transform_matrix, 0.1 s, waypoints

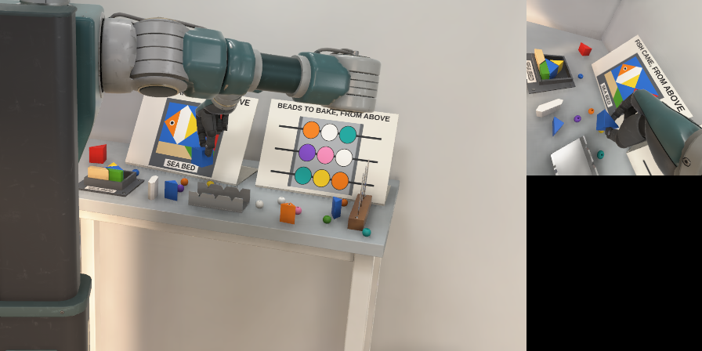R 523 -268 99, 2 1 -100, 96 28 2, 4, tips 15 33 124, 16 59 125, 7 46 63, -10 43 56, -22 41 51. Base. Camera -1081 -189 606, 94 -12 -33, -11 -99 6
matrix: -0.285 0.958 0.016 0.523 0.959 0.285 0.012 -0.268 0.007 0.018 -1.000 0.099; gripper: 0.004; thumb: 0.015 0.033 0.124; index: 0.016 0.059 0.125; middle: 0.007 0.046 0.063; ring: -0.010 0.043 0.056; little: -0.022 0.041 0.051
base: 0.000 0.000 0.000

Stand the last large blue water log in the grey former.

matrix: -0.032 0.999 0.028 0.571 0.999 0.032 0.008 -0.102 0.007 0.028 -1.000 0.099; gripper: 0.000; thumb: 0.016 0.043 0.121; index: 0.017 0.049 0.122; middle: 0.007 0.045 0.063; ring: -0.011 0.043 0.055; little: -0.021 0.041 0.051
base: 0.000 -0.001 -0.001
